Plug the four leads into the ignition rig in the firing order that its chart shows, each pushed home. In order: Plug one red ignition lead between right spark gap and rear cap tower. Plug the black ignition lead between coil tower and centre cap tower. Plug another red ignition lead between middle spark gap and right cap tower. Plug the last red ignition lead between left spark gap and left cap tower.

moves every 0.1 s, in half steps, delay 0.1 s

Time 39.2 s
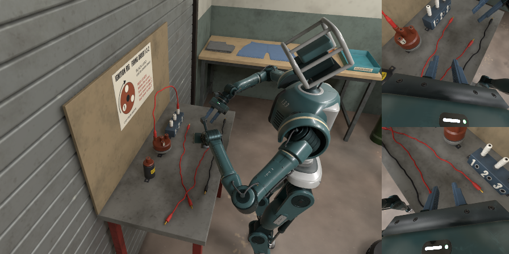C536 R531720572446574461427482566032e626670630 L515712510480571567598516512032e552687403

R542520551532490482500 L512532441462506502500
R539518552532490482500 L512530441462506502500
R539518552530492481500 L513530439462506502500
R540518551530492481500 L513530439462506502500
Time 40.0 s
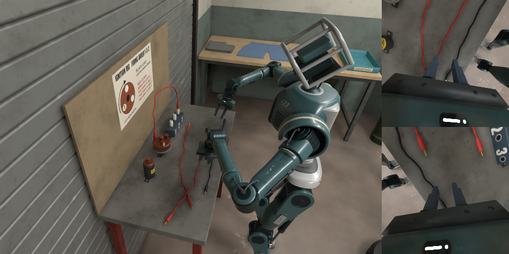C536 R548728594472596494413478545032e629665631 L520725485482596522598520493032e550681401

R534516543530492481500 L508526450463506500500
R531516540530492481500 L507524454464506502500
R527514537532490482500 L507522458464506502500
R526514534530490483500 L509522461462506502500
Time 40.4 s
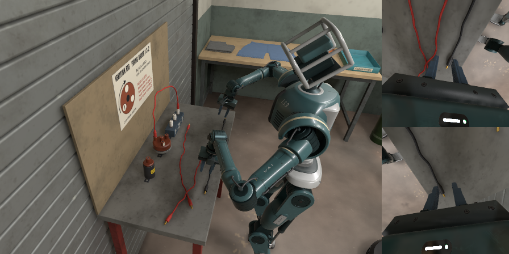C536 R555732603485598515408481534032e627666631 L522730474481598496597518484032e548680403

R521514529527492485500 L505520466466504501500
R516516523522494487500 L503518474473504501500
R512516516515496492500 L501518482483504502500
R509516511508496494500 L502518486492502500500
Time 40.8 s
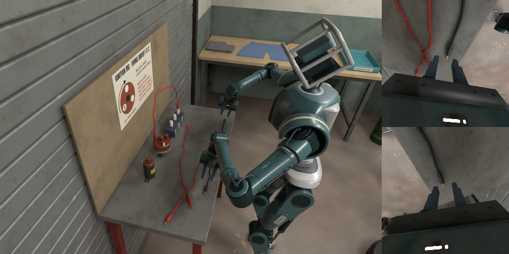C536 R559735608494595532404485526032e625668630 L523734468480595475596514476032e546681407

R507510506 L502512492496500499500
R501504502
R500502500
hold
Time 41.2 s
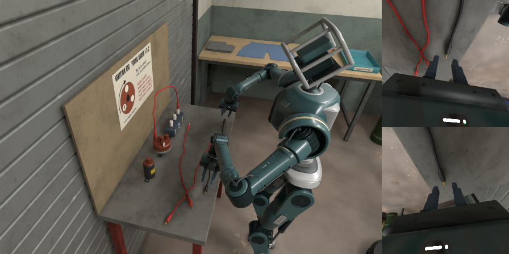C536 R560737610495594534404486524032e625668630 L523736466480594473596514476032e546682407

R500502500 L500502500
R501514498e494500498 L500516500
R499528498e492504498 L498532499
R499542498 L498546501500502500500
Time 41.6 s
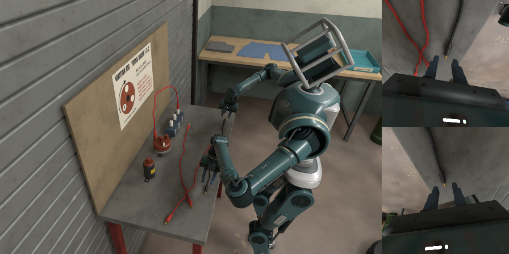C536 R560739609495594533404486524032e624669630 L523740466480594473596514476032e547683407

R500550500500502500500 L498552501
R500542500 L500542500
R498526499 L500526500
R501512498 L500514500
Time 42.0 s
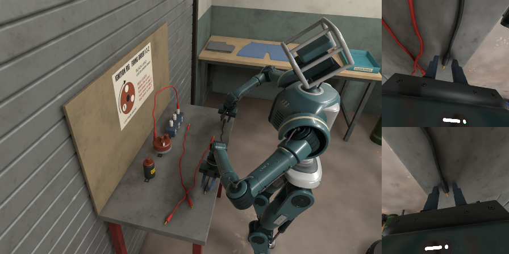C536 R560747609495594534404486525033e622672629 L523748466480594473596514475032e548686408

hold
hold
R500508500500500500468 L500504500500500500468
hold
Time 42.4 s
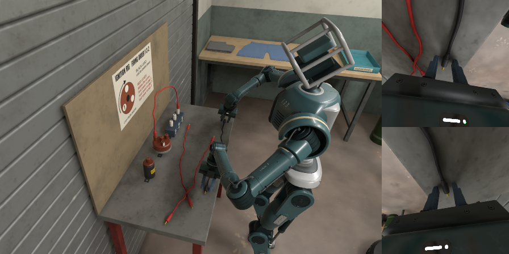C536 R561748609496594534404487525027e622672629 L523748466479594473596514475032e548686408

hold
R493506502
L498502501
hold
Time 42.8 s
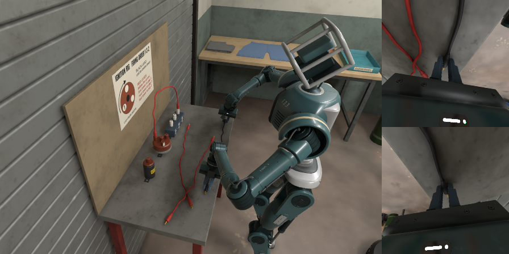C536 R561748609496594534404487525014e622672629 L523749466479594473596514475014e548686408

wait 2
R492490498497500503500 L497486503504500501500
R488470492492502506500 L496468507508498500500
R484442481485506510500 L493440509518494501500
R479424471477508514500 L489422509528490504500
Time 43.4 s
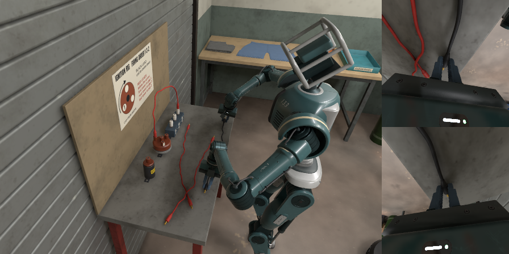C536 R559744608493595530405485527014e624670630 L523744467479595477596515476014e548684405

R470420465472510517500 L483418510534488505500
R463422463470512519500 L476422510534488503500
R455426461469512521500 L471424508536486504500
R450428457469510521500 L465424505536486504500
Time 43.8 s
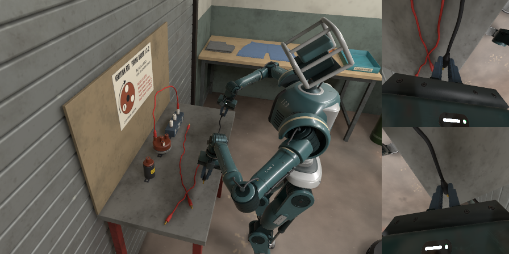C536 R552727600482598512410479538014e626665631 L518727469478597498597522490014e551676396

R445430452469510521500 L460426503536488504500
R440434448467512520500 L454430502536488504500
R434436446467512520500 L450434501536486504500
R430438445469512521500e466498495 L448434502538486504500
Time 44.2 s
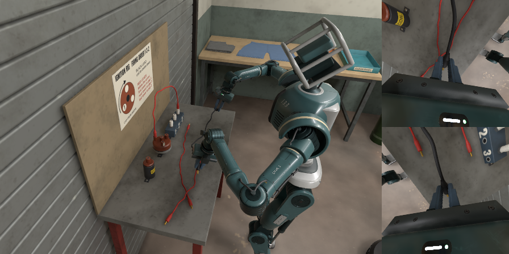C536 R540712590468594492417476550014e622664630 L509711470474594522596526506014e555671390

R429444443469510521500 L445438503538488504500
R425448442469510521500 L443444503536488504500
R421452441469512521500 L439448502536486504500
R419458440469512521500 L437452503536486506500
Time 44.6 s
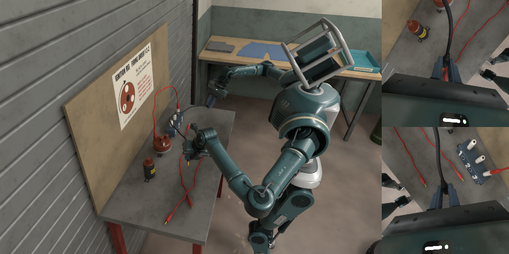C536 R525701578454585475425477562014e613666628 L498699470468584543594524522014e558669387

R419464440469510521500 L434458505536486506500
R419470442469510521500 L436466507536488504500
R417478442469512521500 L435474511536488504500
R417486442469512521500 L434480513538486506500
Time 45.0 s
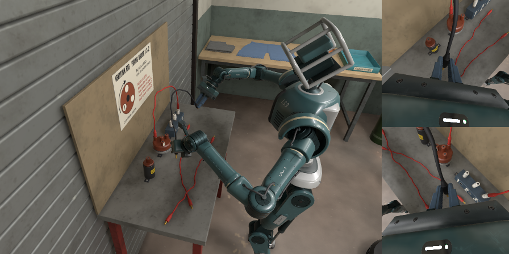C536 R507693565440570461433483572014e602671622 L484690471461569560591519537014e557671388

R417494442469512521500 L434488515536486506500e492520514
R416500444469512521500 L435496517536486504500
R417512446469512521500 L436506520536486504500
R419522447471512521500 L437518524536488504500
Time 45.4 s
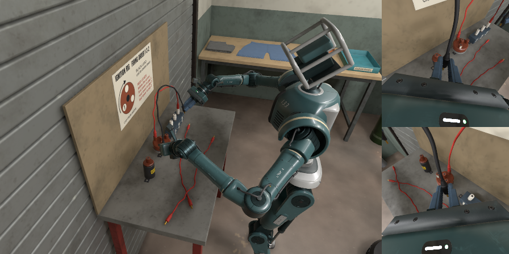C536 R489692553427551453442491581014e592680613 L470688475452550572586510550014e555677392

R421536449474510520500 L440530531532488505500
R424546452479508515500e460540435 L441542533526490503500
R436552460487506509500e461524439 L451550534516494502500
R449552467 L462550531
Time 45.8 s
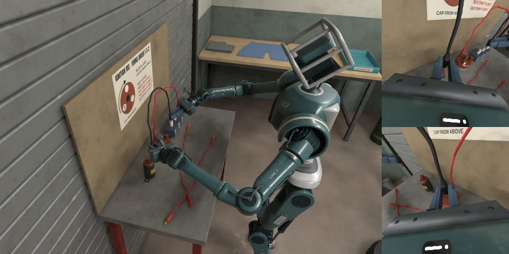C536 R473700542419533451448500585014e584688600 L457696481445533577582500558014e552687403

R461548477 L472544527
R470542481 L479538523500498500500
R477532487 L484530519
R484524491 L490522514500500500500
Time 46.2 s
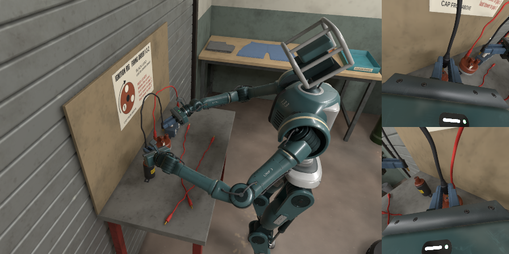C536 R465709537419532451449500586014e578689592 L451705487444531577581500559014e549691411

R491512495 L494510507
hold
hold
hold
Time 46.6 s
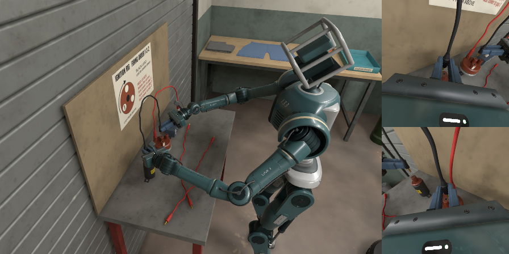C536 R463712537419532451449500586014e577689590 L450707488445531577581500558014e549692413

hold
hold
L498500499
hold
hold
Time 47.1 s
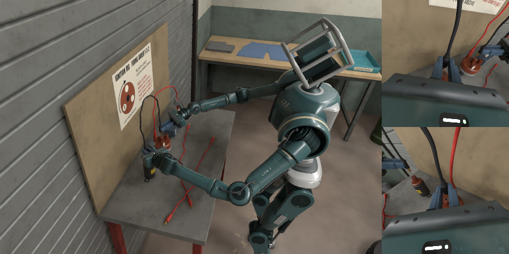C536 R463712537419532451449500586014e577689590 L450707488445531577581500558014e548691413

hold
R504504495498500499500 L507508504502500501500
R507510490496500499500 L512516508
R505512489 L510522507502500501500
R502510494 L505520504
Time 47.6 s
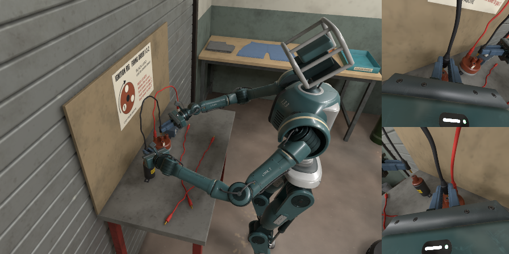C536 R464713535419531451449502586014e578691589 L452709489444531577581499559014e550693413

R501512498 L501520502
R500514500 L499514502
R498510499 L499508502
R497506497 L497508503
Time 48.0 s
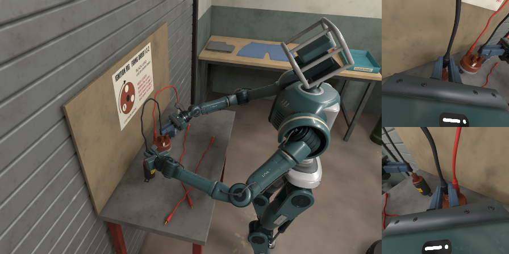C536 R464715535419531451449502586014e578691589 L452712489444530578581499559014e550695414

R499506496 L496510501
R503506497 L497510497
R504508499 L499512496
R505508504 L503512497
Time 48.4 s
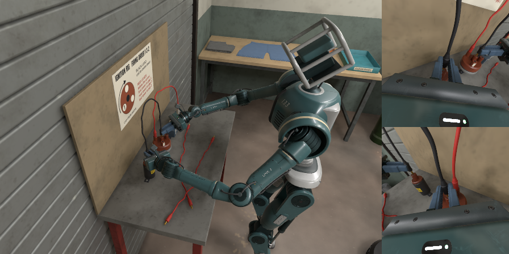C536 R464715535418530451449501586014e578692589 L452712489445529578581499558014e550695414

R501510504 L504514501
R497512503 L503514505
R498520501 L501514504
R501522498 L499522502
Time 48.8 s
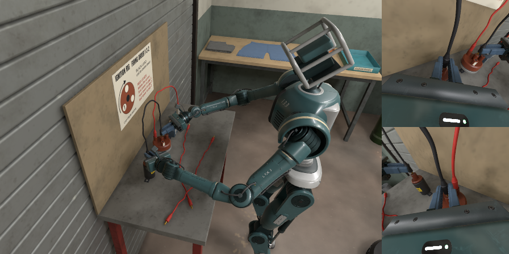C536 R464717535419531451449502586014e578692588 L452714489444530577581500559014e551696414

R501530498501500498500 L498530501499500498500
R501534498504500495500 L498534499495500496500
R501540498505500491500 L498544501493500494500
R500548500 L498550501492502492500
